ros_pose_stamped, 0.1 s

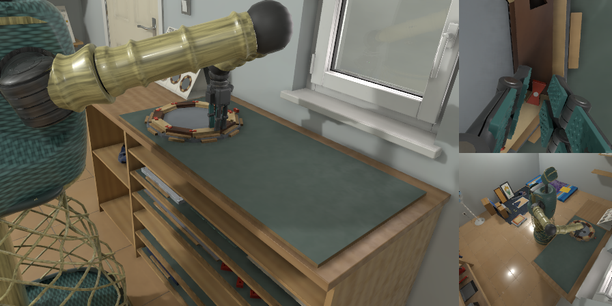R 670 -1 61, 0 0 -100, 9 -100 0, 22. Base. Camera -25 -1106 625, 50 73 -46, 84 -54 5
pose: {position: {x: 0.6699, y: -0.0012, z: 0.0610}, orientation: {x: 0.999, y: 0.047, z: -0.001, w: 0.002}}
gripper: {position: 0.0220}
base: {forward: 0.0000, left: 0.0000, turn_left: 0.000}

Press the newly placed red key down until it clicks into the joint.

pose: {position: {x: 0.6702, y: -0.0015, z: 0.0648}, orientation: {x: 0.999, y: 0.047, z: -0.001, w: 0.002}}
